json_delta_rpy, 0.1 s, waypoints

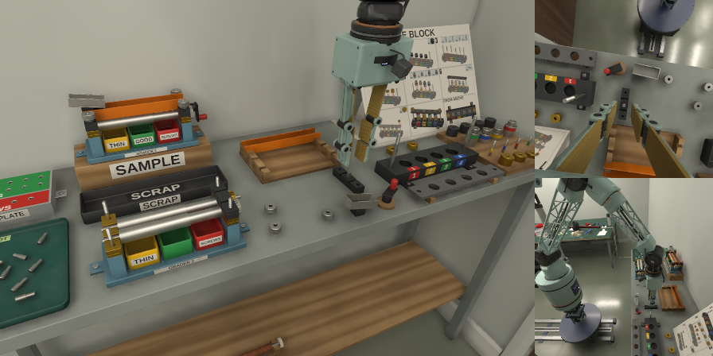R 781 -249 84, 0 0 -100, -1 100 0, 34. Base. Camera 235 219 472, 75 -36 -56, -42 -91 3

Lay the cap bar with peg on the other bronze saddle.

{"arm": {"position": {"x": 0.8, "y": -0.7, "z": -9.9}, "rotation": {"roll": -0.1, "pitch": -0.1, "yaw": 0.0}}, "base": {"forward": -0.4, "left": 0.0, "turn_left": 0.0}}
